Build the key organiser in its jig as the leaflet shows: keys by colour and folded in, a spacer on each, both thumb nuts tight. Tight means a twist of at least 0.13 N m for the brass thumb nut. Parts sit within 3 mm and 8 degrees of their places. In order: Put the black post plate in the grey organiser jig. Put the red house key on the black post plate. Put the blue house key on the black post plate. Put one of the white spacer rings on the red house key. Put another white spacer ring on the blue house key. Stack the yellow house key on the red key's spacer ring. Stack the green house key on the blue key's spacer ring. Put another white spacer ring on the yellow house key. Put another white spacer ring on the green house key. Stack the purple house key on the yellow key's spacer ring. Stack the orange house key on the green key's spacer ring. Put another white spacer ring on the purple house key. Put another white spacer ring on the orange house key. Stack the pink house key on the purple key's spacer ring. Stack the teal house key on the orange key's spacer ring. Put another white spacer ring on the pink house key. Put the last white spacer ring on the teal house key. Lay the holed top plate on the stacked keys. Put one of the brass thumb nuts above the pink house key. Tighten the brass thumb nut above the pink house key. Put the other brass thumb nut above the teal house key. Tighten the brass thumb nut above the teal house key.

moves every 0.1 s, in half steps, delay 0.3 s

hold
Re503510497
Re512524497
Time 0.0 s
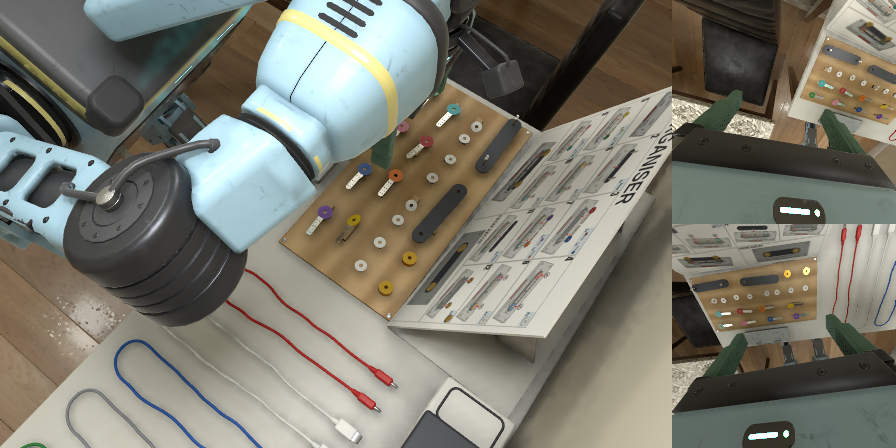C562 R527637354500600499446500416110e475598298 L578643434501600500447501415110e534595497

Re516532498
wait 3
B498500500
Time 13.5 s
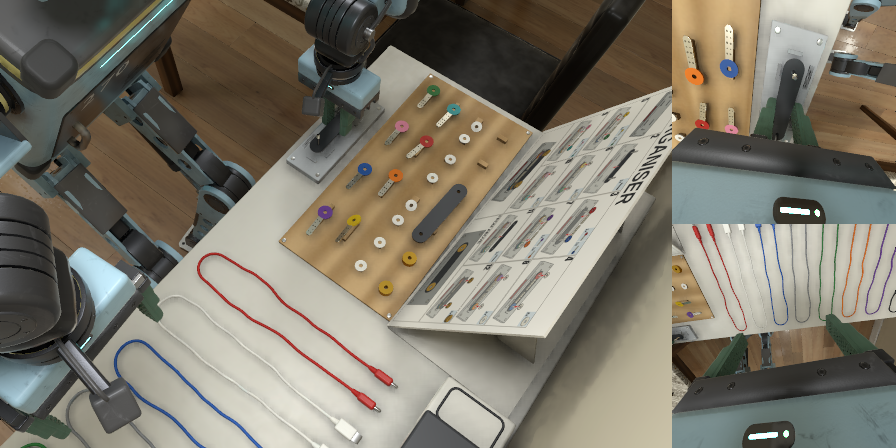C562 R457637286501600499446500416110e389617271 L510697396501600500421501561023e547633463

hold
hold
L502500500
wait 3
L500508498
L500514498
L500512498
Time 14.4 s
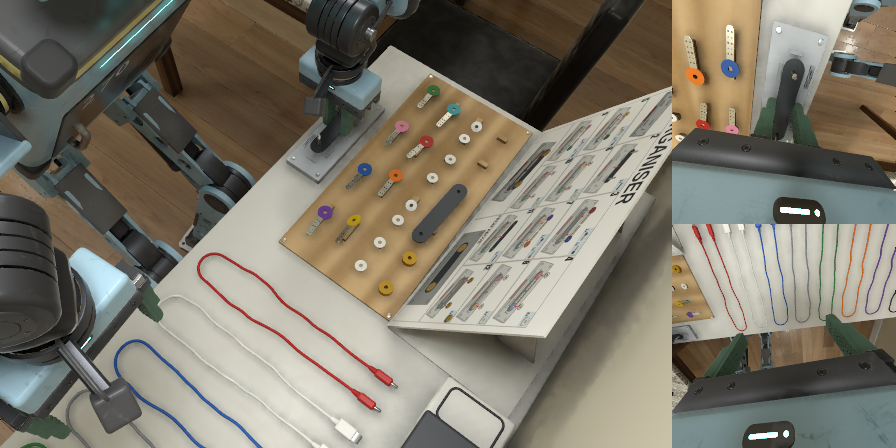C562 R457637286501600499446500416110e389617271 L511697396501600500421501561023e547633463

L500508500
L500506500
L502504500
L498502500
L494502501
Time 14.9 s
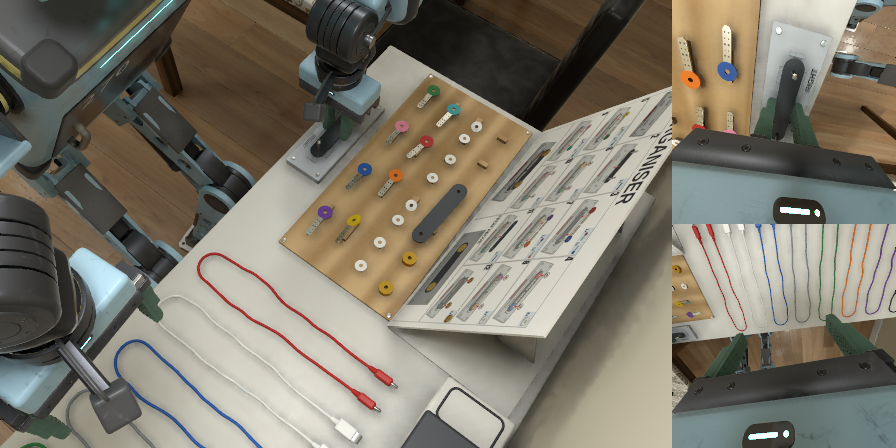C562 R457637286501600499445500416110e389617271 L511700395501600500421501561023e547635462

L498500499
L503500497
L502500500
L499500504
L501500504
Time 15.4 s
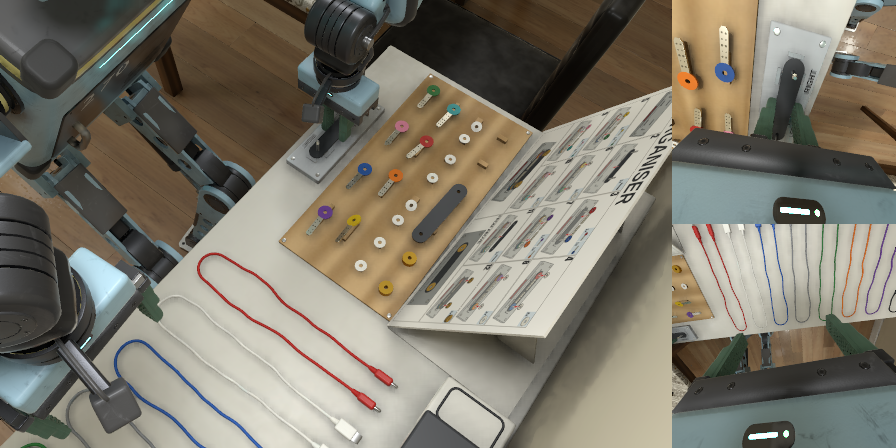C562 R457637286501600499446500416110e389617271 L511700395501600500421501561023e547635462

L504500501
L502500500
L496500501
L496502499
L500502498
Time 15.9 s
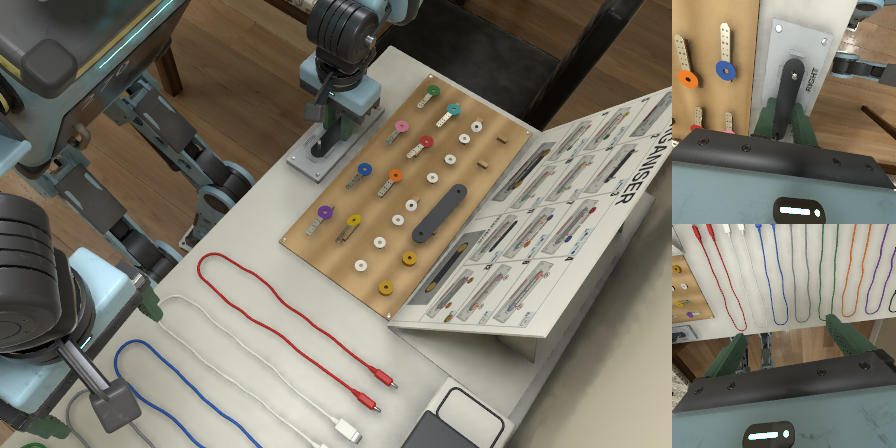C562 R457637286501600499446500416110e389617271 L511700396501600500421501561023e547635463

L501502498
hold
hold
hold
L500502500500500500510
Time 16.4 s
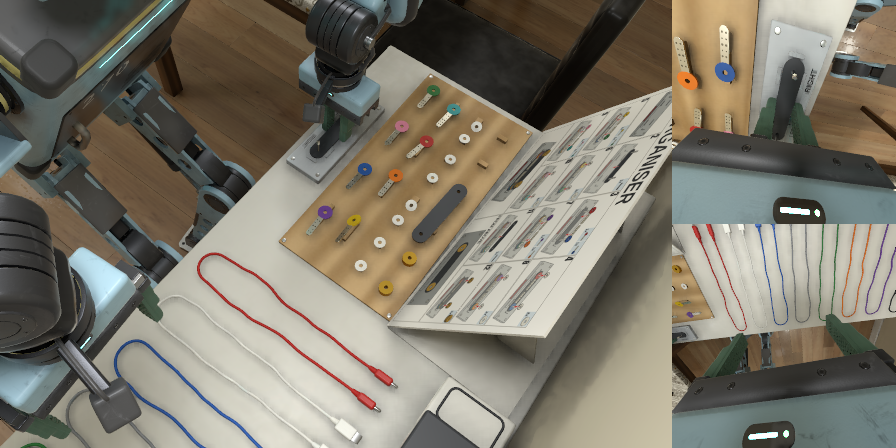C562 R457637286501600499446500416110e389617271 L510700395501600500421501561023e547636462

L500502500500500500508
hold
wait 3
L500488500
L504474501
L524462498500502500500
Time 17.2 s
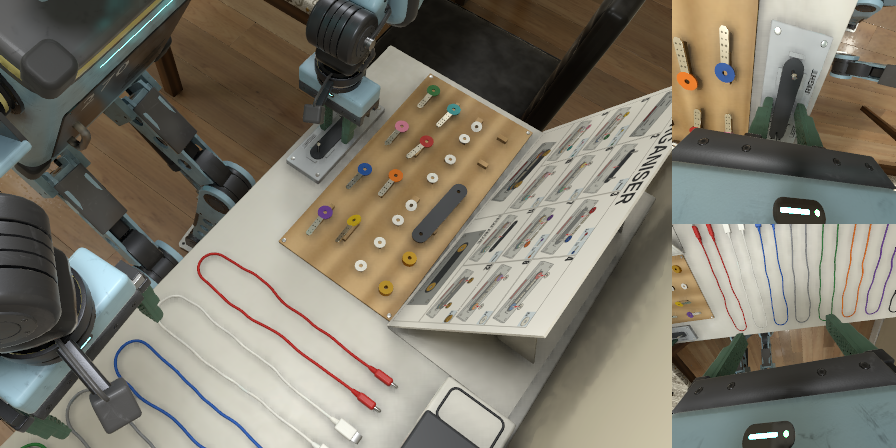C562 R457637286501600499446500416110e389617271 L510701395501600500421501561031e547636462

L548460494500506500500
L574474492500510500500e496480524
L597492490500510500500
L606504488500512500500
L604510488500512500500
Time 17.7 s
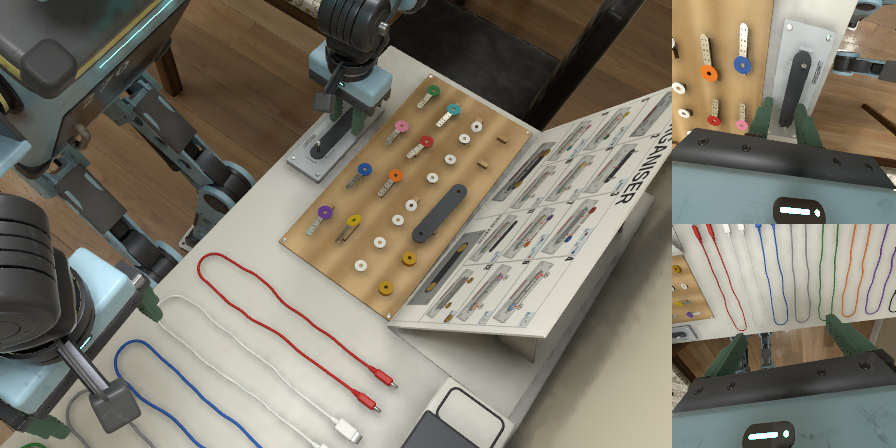C562 R457637286501600499446500416110e389617271 L518693395501600500423501564031e546631466

L586516491500510498500
L561522495500506498500
L530516497
hold
hold
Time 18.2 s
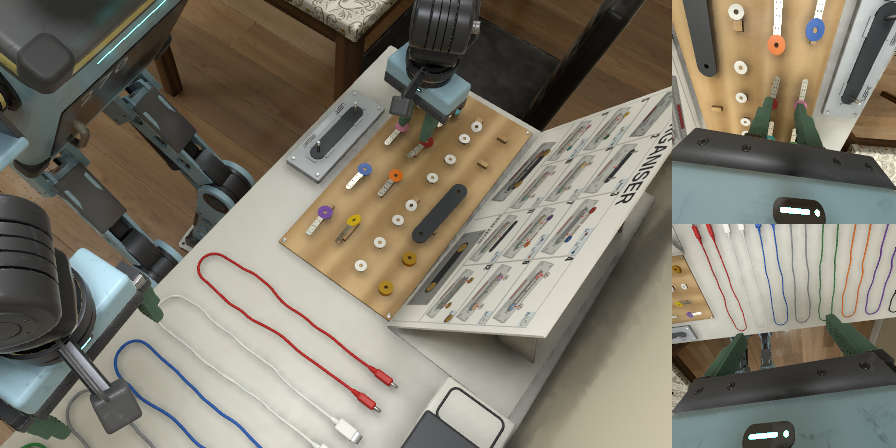C562 R457637286501600499445500416110e388616271 L543695392500600501430500571031e546634469

L500500500
L500500500500502500500
L500500500500504500500
L500500500500504500500
hold
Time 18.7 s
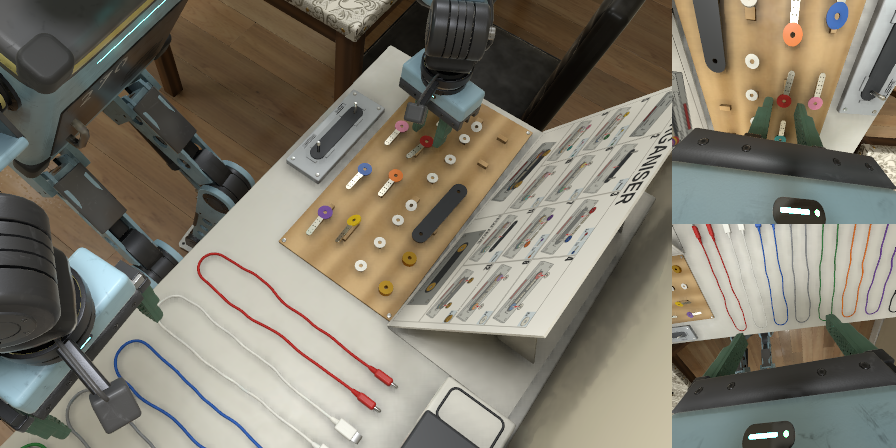C562 R457637286501600499446500416110e388616271 L546696392501600500430500572031e546634468

hold
L500508500
L500516500500502498500
L500518500
L498516500500500500500
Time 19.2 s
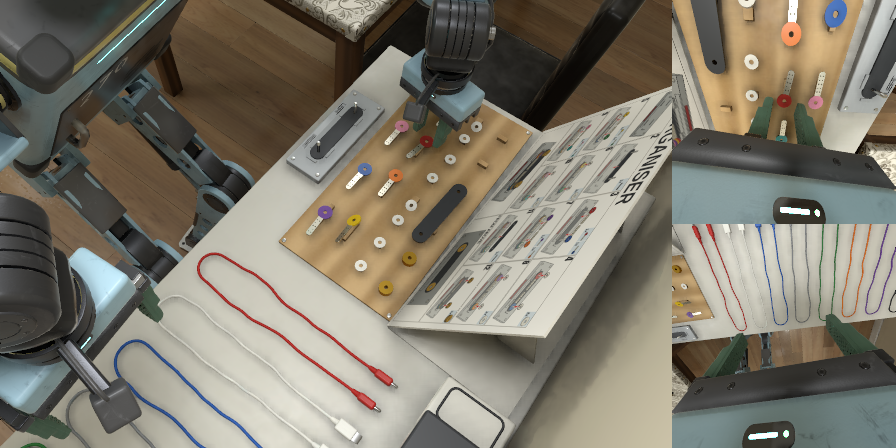C562 R457637286501600499446500416110e388616271 L546697392501600500432500573031e546634468

L500512500
L500508500
hold
hold
L500500500500500500485
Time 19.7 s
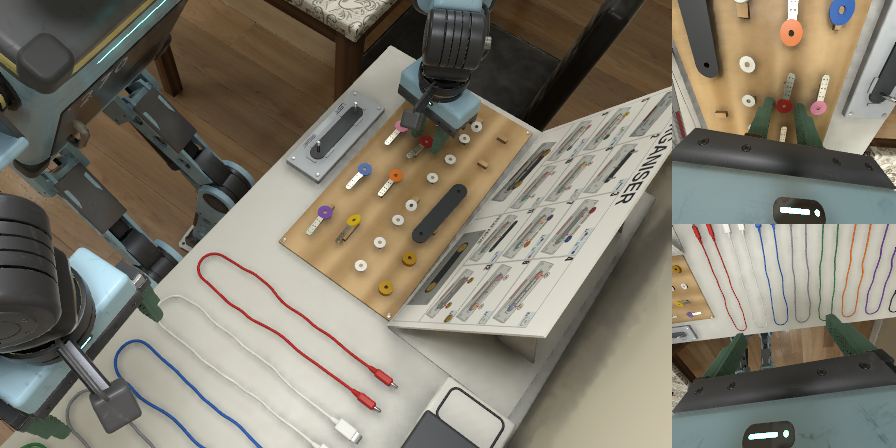C562 R457637286501600499446500416110e388616271 L546700392501600500432501574031e546636468

hold
hold
hold
hold
L500500500500500500492
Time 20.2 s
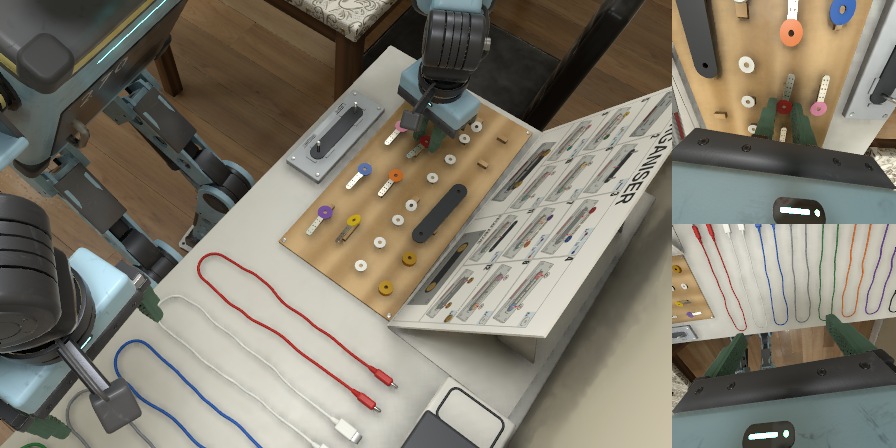C562 R457637286501600499446500416110e388616271 L546700392501600500432501574021e546636468

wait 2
L500488500
L496474501
L481460507500498500500
L463454516500494500500
L438464526500490500500
L420482533500486502500e495486522
L414494534500486502500e496488517
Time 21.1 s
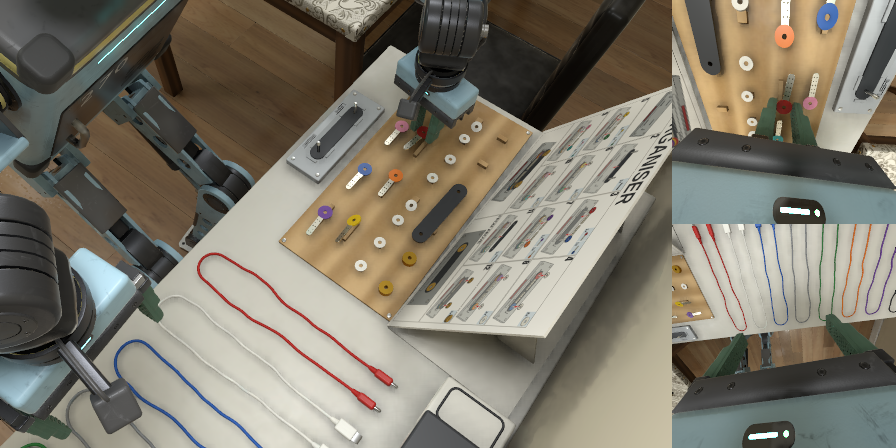C562 R457637286501600499446500416110e388616271 L541693393502600500431501572021e546633470

L415498532500486502500
L429502528502488501500
L451500519502492500500
L473500509
hold
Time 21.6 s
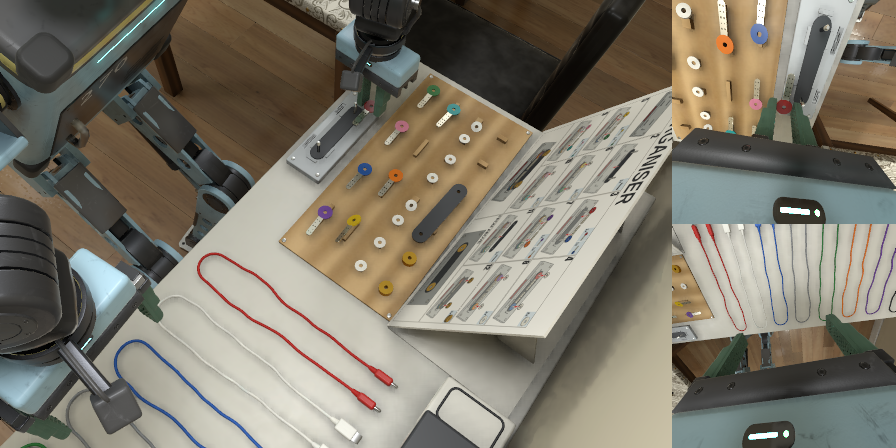C562 R457637286501600499446500416110e388616271 L520690402502600500422501563021e545631474

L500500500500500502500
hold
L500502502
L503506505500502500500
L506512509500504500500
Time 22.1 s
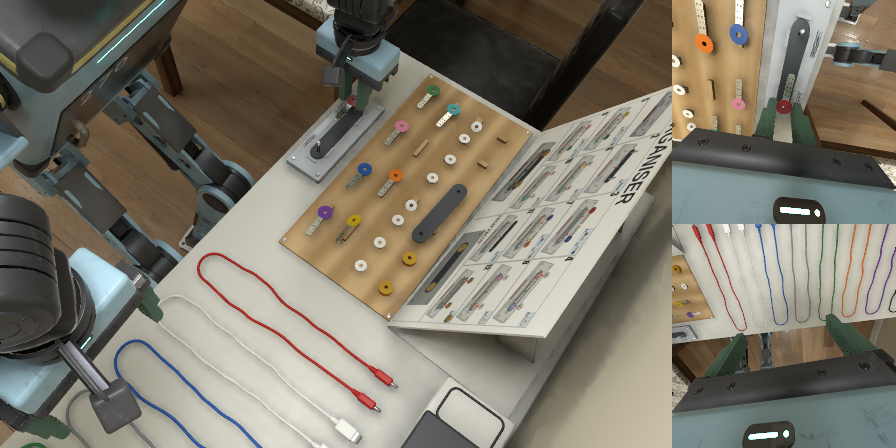C562 R457637286501600499446500416110e388616271 L517690403501600501421501562021e545631474

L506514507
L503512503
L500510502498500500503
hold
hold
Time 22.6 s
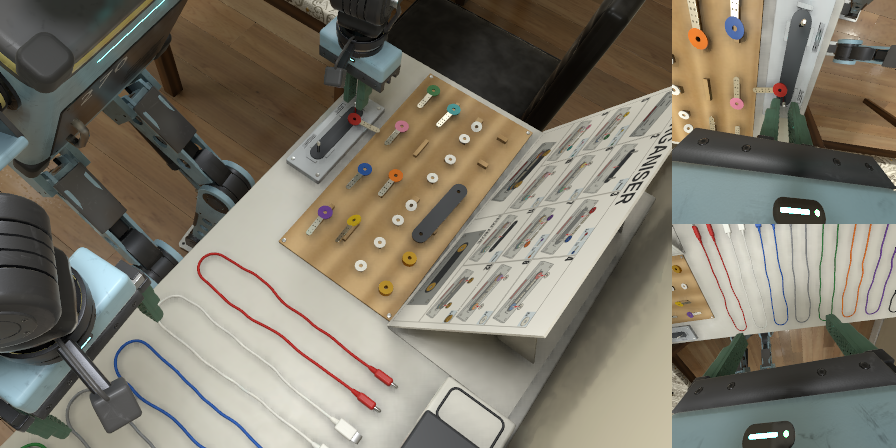C562 R457637286501600499446500416110e388616271 L518693404501600501422500563013e545633476

L500500500500500500513
hold
hold
hold
hold
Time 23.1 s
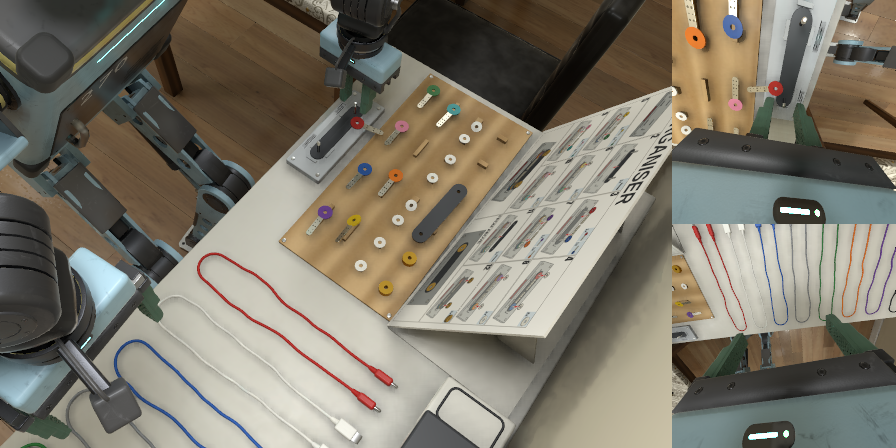C562 R457637286501600499446500416110e388616271 L518694405501600500422501563029e545633477

hold
hold
L498500500
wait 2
L501500498500480502500
L501500496502456501500
L502500491505432503500
L503500489505414503500
L503500487505406503500e503496487
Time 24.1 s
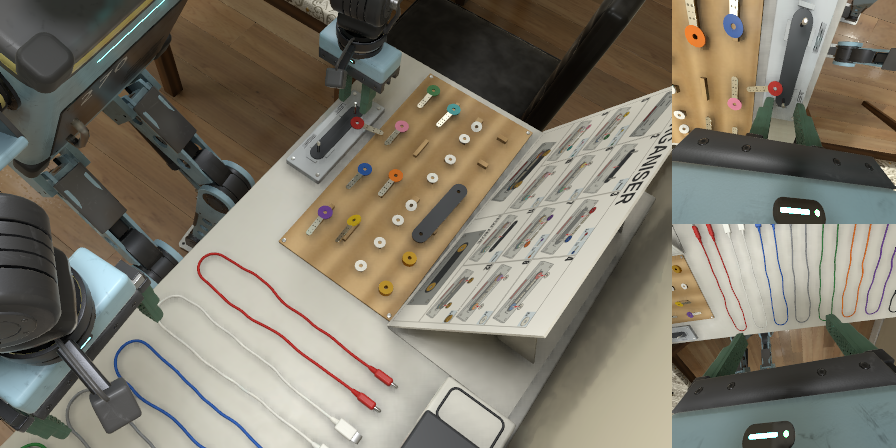C562 R457637286501600499446500416110e388616271 L518694404500600500416500554029e545634476

L503500487506404500500e504494483
L503500487506404500500e503500487
L503502489507408502500e501500489
L502508491506426500500
L500514494506446500500
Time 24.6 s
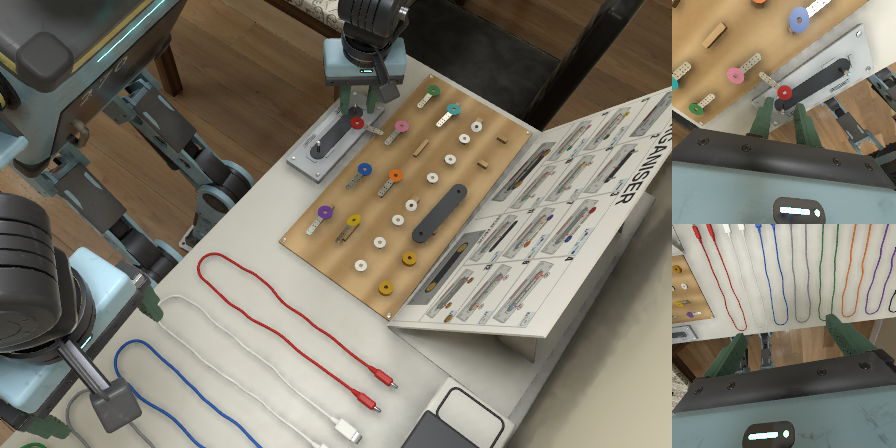C562 R457637286501600499446500416110e388616271 L518694401497600503403498475029e546634472

L501510496502472500500
L502504500500492500500
hold
L500500500500500500500
hold
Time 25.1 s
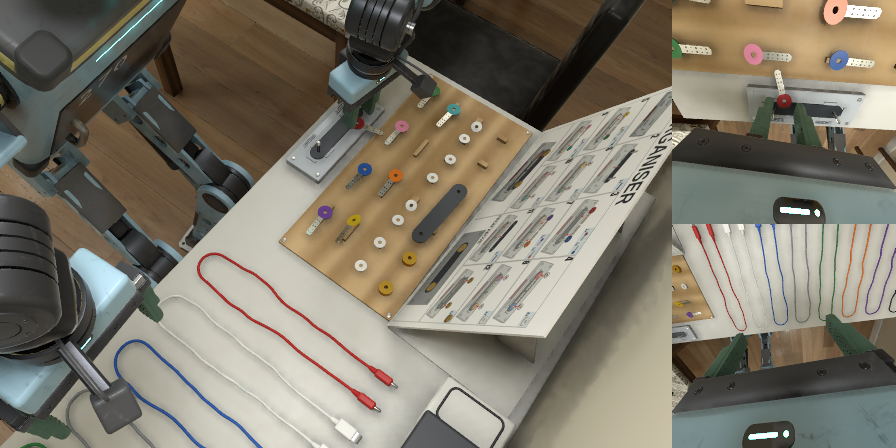C562 R457637286501600499446500416110e388616271 L519696399495600505428500430029e546635470

L500502500502498501500
L498506500508482506500
L498512499515468511500
L498516499513476509500
L498516500
L499510502500498500500
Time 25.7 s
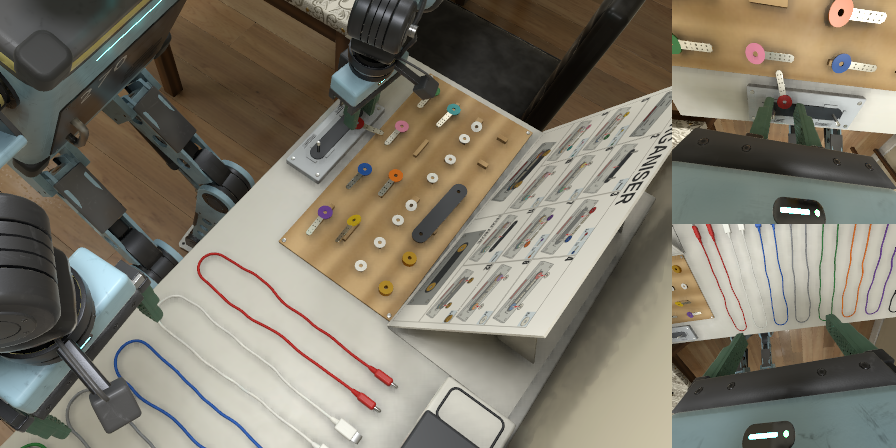C562 R457637286501600499446500416110e388616271 L519697400491599508435500424029e546636468

L500506500
L500502500
L500500500500500500487
hold
hold
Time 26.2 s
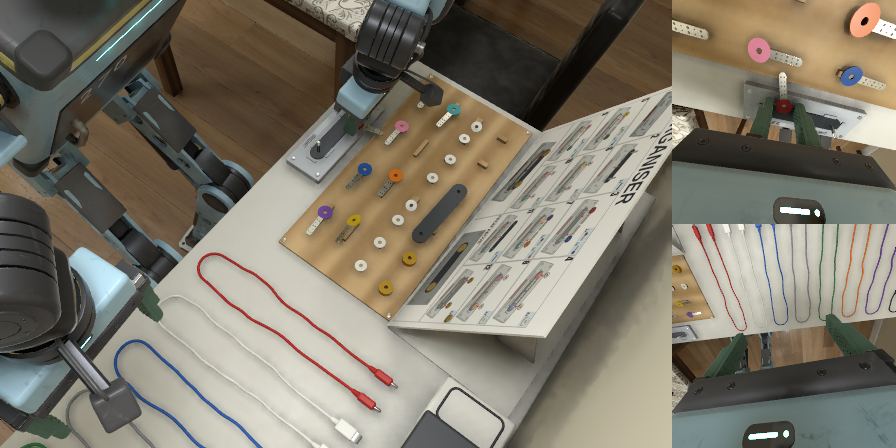C562 R457637286501600499446500416110e388616271 L518700400488599511441502419029e546637467

L500500500500500500493
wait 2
L503476497
L505452495500504500500
L503452497496522501500
L500468502492542500500e500480508
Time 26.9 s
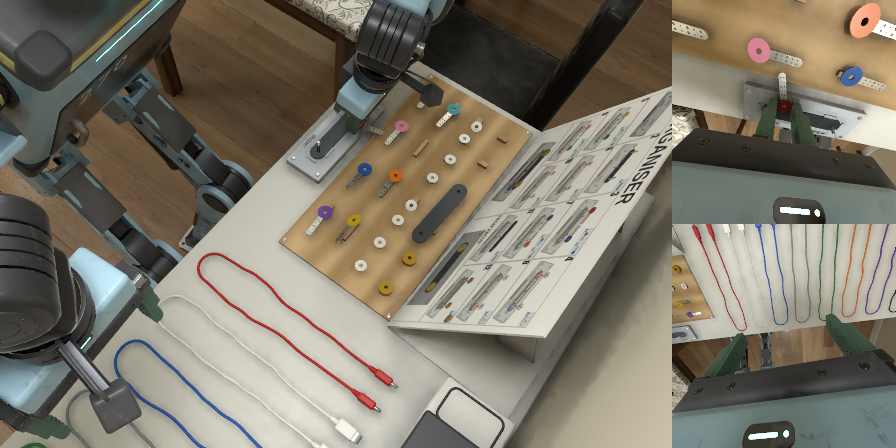C562 R457637286501600499446500416110e388616271 L518699400488599511441502419020e546637467

L498486507488566501500e499488513
L494496508486588501500e499500513
L494500508486596501500e499504513
L494500510485596500500e498504515
L494500510487598499500e498502515
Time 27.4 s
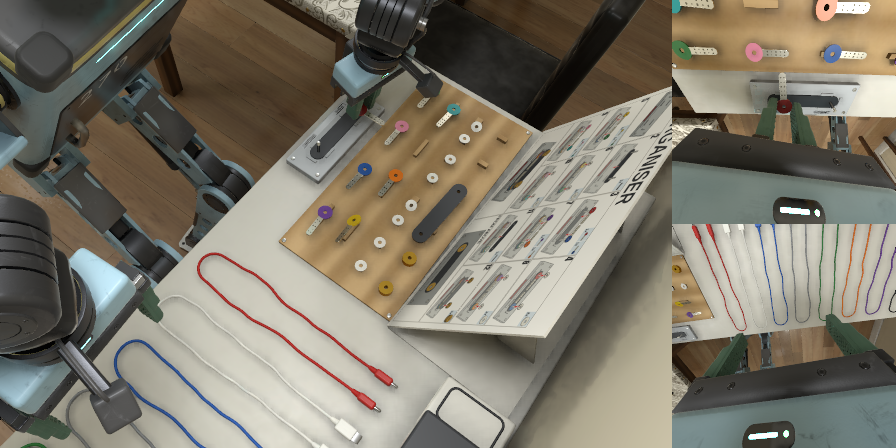C562 R457637286501600499446500416110e388616271 L519690400491599509414497448020e546633469

L494500510489598497500e497502513
L496500507491598496500e499502511
L494500508493594496500
L496500507495576495500
L497500505495554497500
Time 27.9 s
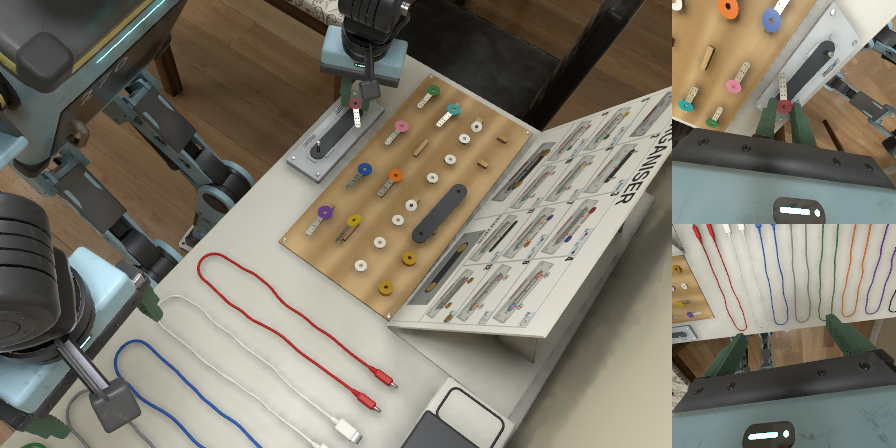C562 R457637286501600499446500416110e388616271 L517690402497600503408496538020e546634473

L499500502498530499500
hold
hold
L505508503500504500500
L510514508500506500500
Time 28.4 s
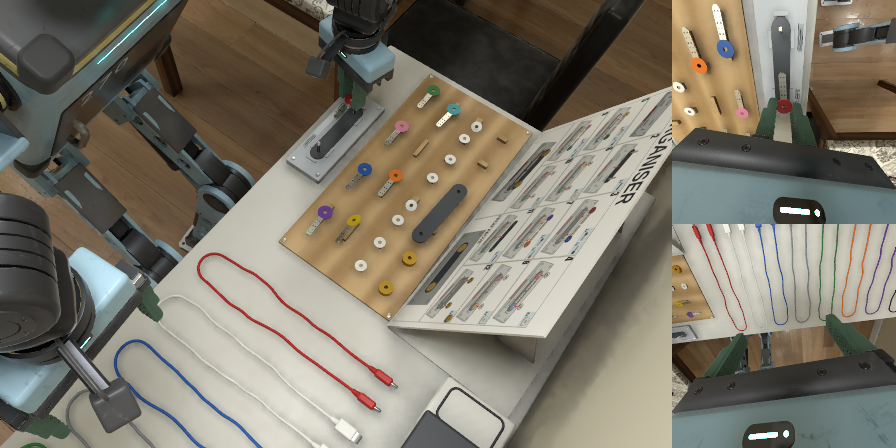C562 R457637286501600499446500416110e389616271 L516690403501600500440500580020e545634475

L510514506500504500500
L505512503e499496504
L500510500e500496500
L500510500
L500522500
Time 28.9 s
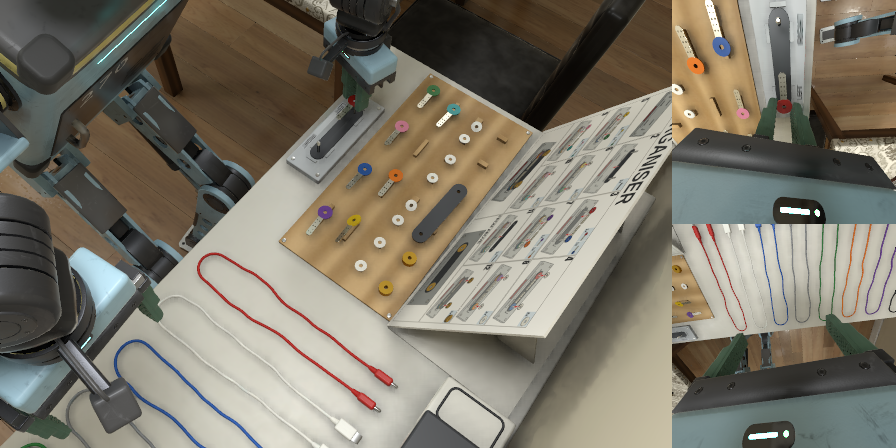C562 R457637286501600499446500416110e389616271 L518693404501600500442500582020e545635476

L500532500
L498528500
L500516500500500500492
L500506500
L500506500500500500507
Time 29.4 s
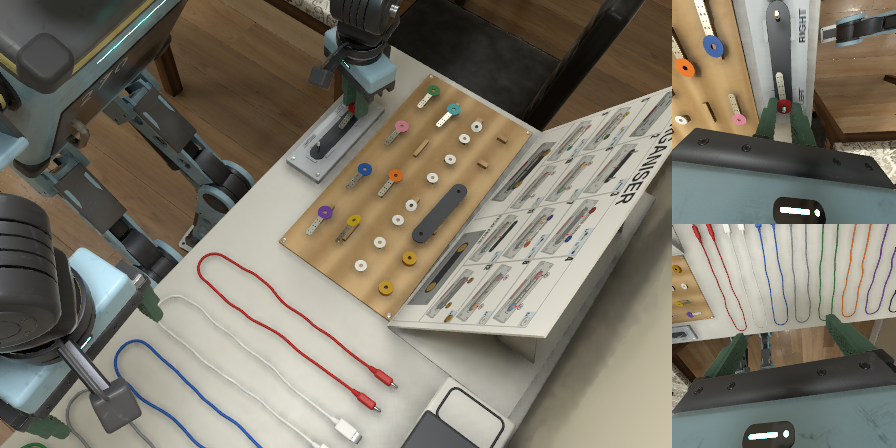C562 R457637286501600499446500416110e388616271 L518699405501600500442500582013e545638476

hold
L502500500
hold
hold
hold
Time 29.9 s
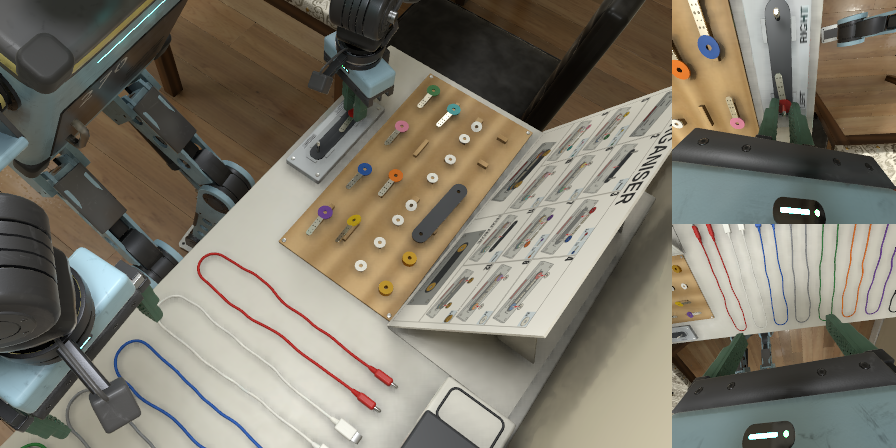C562 R457637286501600499446500416110e388616271 L518699404501600500442500582016e545638476

hold
L500500500500500500513
hold
hold
hold
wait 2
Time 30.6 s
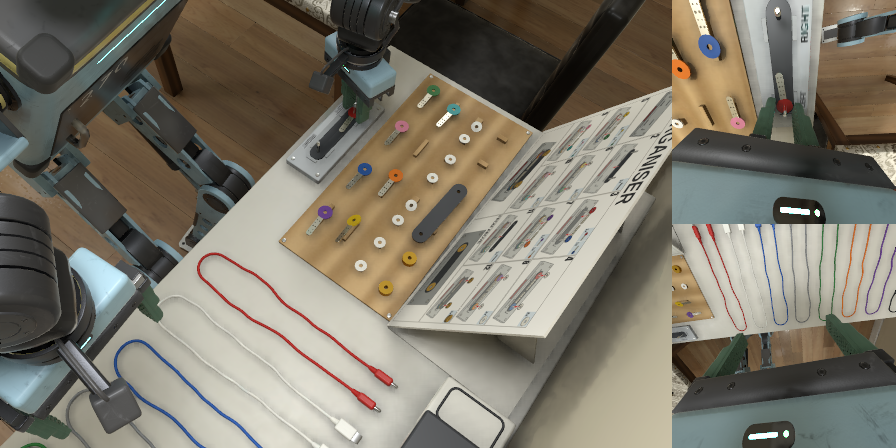C562 R457637286501600499446500416110e388616271 L518699404501600500442500582029e545638476

L500470500
L500442498
L502450483500502500500
L504474466
L509490444500504500500
L510500427500506500500
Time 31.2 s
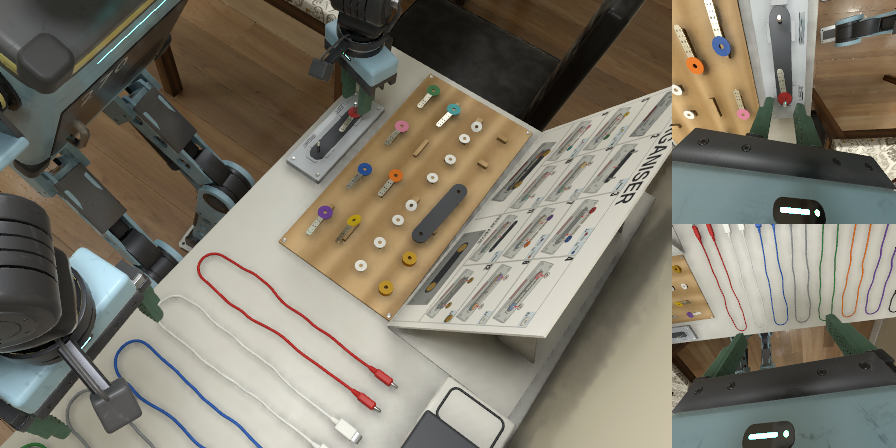C562 R457637286501600499446500416110e388616271 L518691403501600500443501582029e545634475

L509516421500508500500e505504420
L509528423500506500500e502508425
L509530438500506500500
L505528455
L502516477
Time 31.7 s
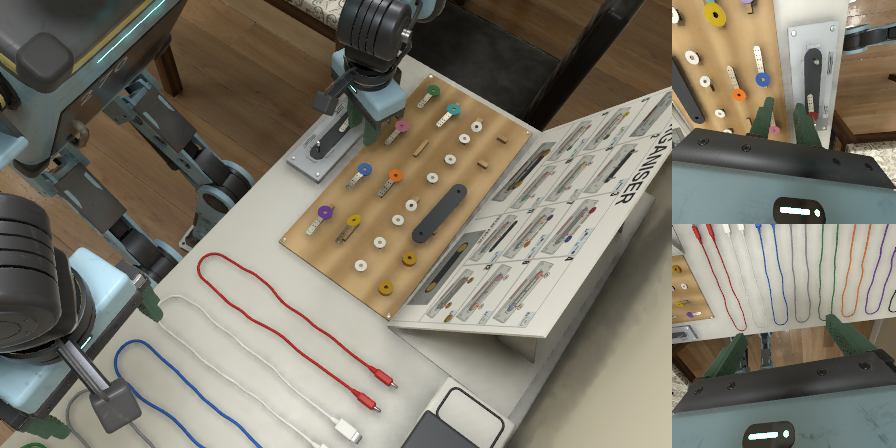C562 R457637286501600499446500416110e388616271 L520692384501600501447500585029e547635456

hold
L502500500
hold
L500502500
L498508499
L495514495498500500500
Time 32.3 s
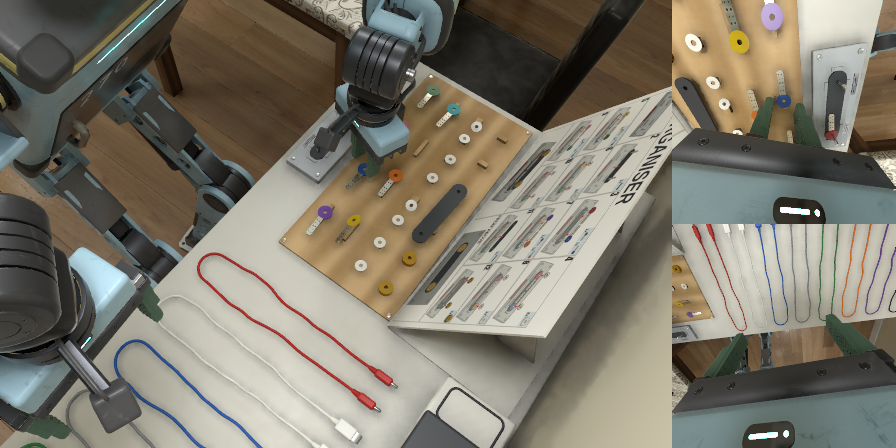C562 R457637286501600499446500416110e388616271 L521696378501600501448500586029e546637451

L495516497
L498516500
L500512500
L500508500
hold
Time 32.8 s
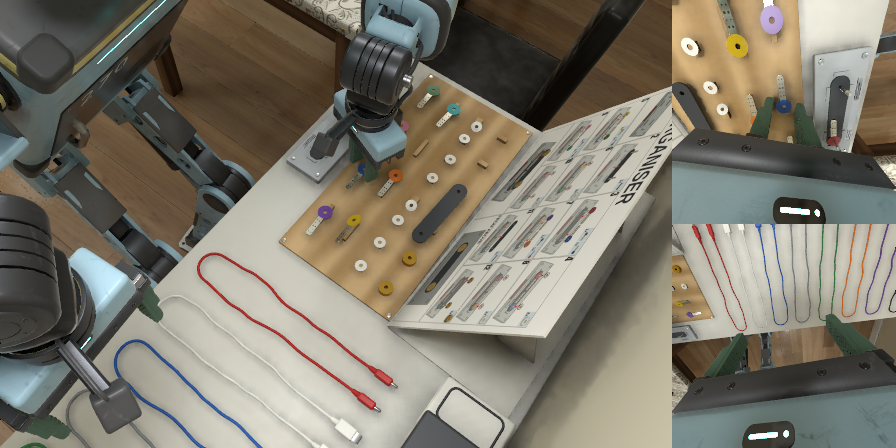C562 R457637286501600499446500416110e388616271 L520700378501600500448501586029e546639450

hold
L500498500500500500487
hold
hold
L500500500500500500494
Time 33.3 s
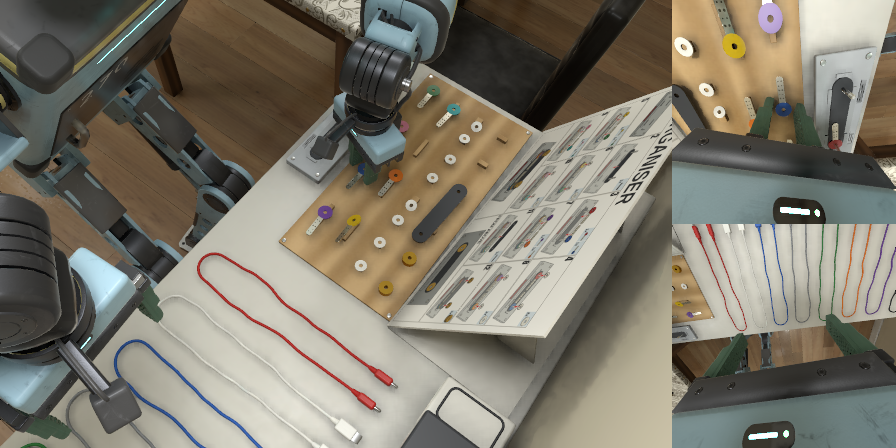C562 R457637286501600499446500416110e388616271 L520701378501600500448501586022e546639450

hold
hold
L500490500
L500476500500498500500
L499460502500480500500
L493452506500460500500
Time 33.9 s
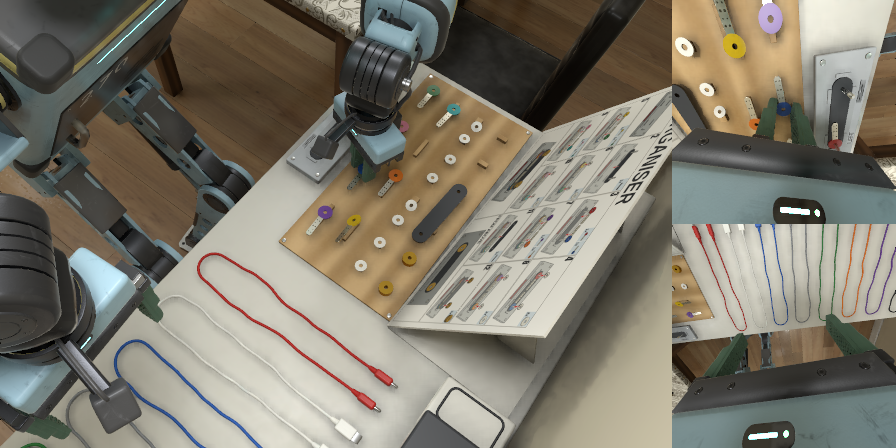C562 R457637286501600499446500416110e388616271 L520700378501600500448501586020e546639450

L489464507502436500500e500478500
L485482508502418501500e500484500
L486494510500410502500e501494506
L486498512500408500500e502500508
L485500512500408500500e499500502
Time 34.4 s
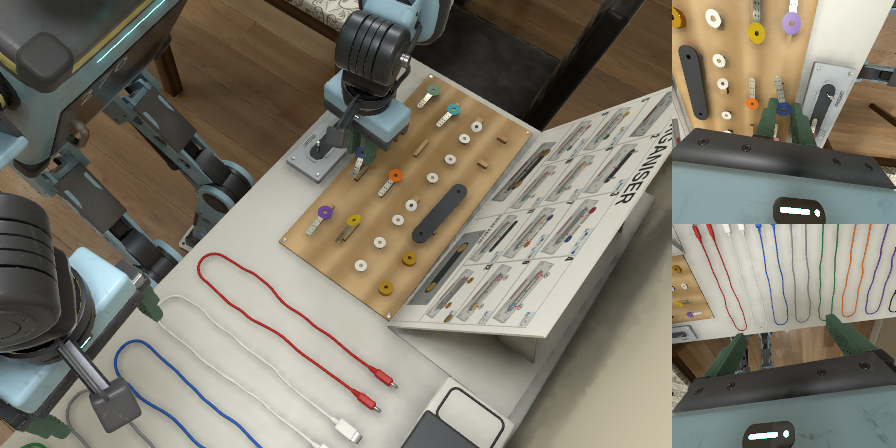C562 R457637286501600499446500416110e388616271 L518691379501600500416501554020e546634451

L484500510500408500500e498500500
L486502510500408502500e501500504
L486500510500406502500
L486498510502408500500
L486498510502408500500
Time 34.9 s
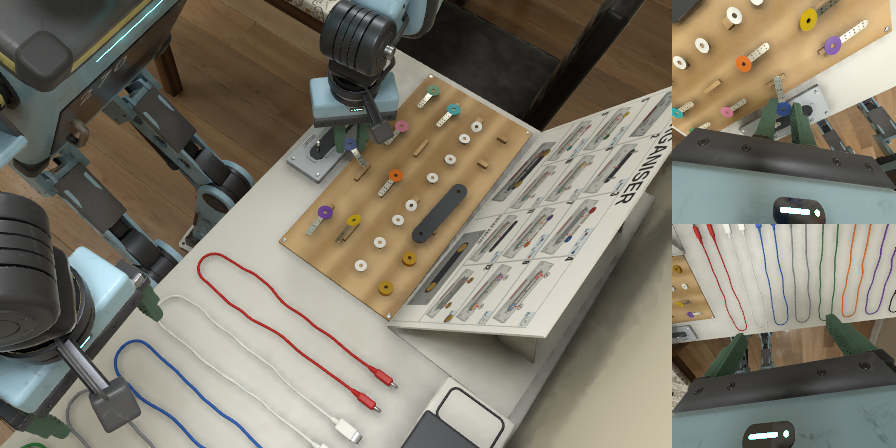C562 R457637286501600499446500416110e388616271 L514691382501600500405501470020e547634452

L484500510500408500500
L486500512500406500500
L486500512500408502500e499496504
L486500510500408502500e499494502
L484500510500408500500e501498504
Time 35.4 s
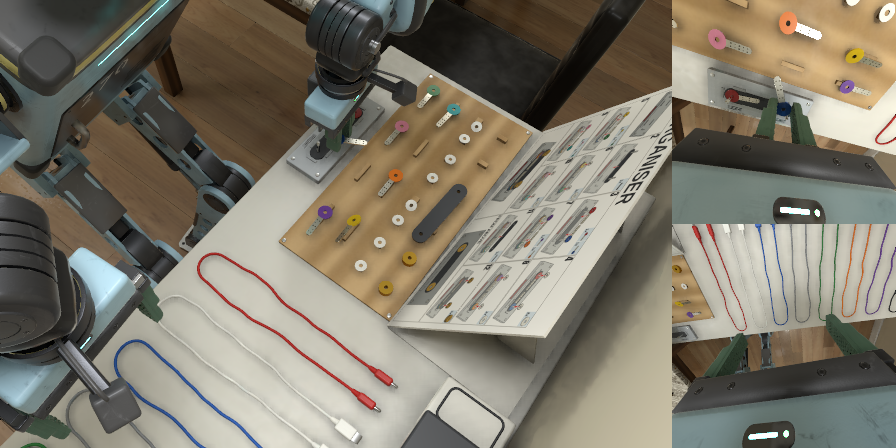C562 R457637286501600499446500416110e389617271 L510690385502600500463501407020e547635452

L484502510500410500500e500502502
L488500509500426500500
L493498506500448500500
L497500503500472500500
hold
